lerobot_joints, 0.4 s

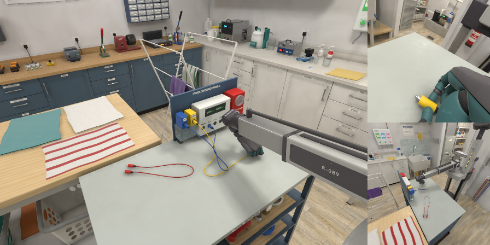R joints 5 78 222 -22 -111 170, 635 -146 -5, 5 -27 -96, -99 -14 -1, 0, tips 18 36 103, 19 59 103, 7 32 74, -8 28 68, -17 30 59. Torso joints 710. Base. Camera 87 557 708, 74 -41 -53, -51 -86 -4
{"j1.pos": 5.3, "j2.pos": 78.0, "j3.pos": 222.2, "j4.pos": -21.7, "j5.pos": -110.8, "j6.pos": 170.2, "grip.pos": 0, "thumb_x.pos": 18.5, "thumb_y.pos": 35.8, "thumb_z.pos": 102.9, "index_x.pos": 19.0, "index_y.pos": 58.5, "index_z.pos": 103.3, "middle_x.pos": 6.7, "middle_y.pos": 31.9, "middle_z.pos": 74.2, "ring_x.pos": -8.0, "ring_y.pos": 28.0, "ring_z.pos": 67.8, "little_x.pos": -16.7, "little_y.pos": 29.9, "little_z.pos": 58.6, "t1.pos": 710.4, "forward.pos": 0.0, "left.pos": 0.0, "turn_left.pos": 0.0}

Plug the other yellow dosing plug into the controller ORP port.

{"j1.pos": 5.2, "j2.pos": 79.4, "j3.pos": 216.7, "j4.pos": -22.4, "j5.pos": -111.8, "j6.pos": 168.7, "grip.pos": 1, "thumb_x.pos": 20.3, "thumb_y.pos": 53.7, "thumb_z.pos": 91.4, "index_x.pos": 23.9, "index_y.pos": 39.5, "index_z.pos": 88.5, "middle_x.pos": 6.7, "middle_y.pos": 31.9, "middle_z.pos": 71.2, "ring_x.pos": -8.0, "ring_y.pos": 27.8, "ring_z.pos": 63.6, "little_x.pos": -16.7, "little_y.pos": 31.2, "little_z.pos": 56.7, "t1.pos": 710.2, "forward.pos": 0.1, "left.pos": -0.1, "turn_left.pos": 0.0}
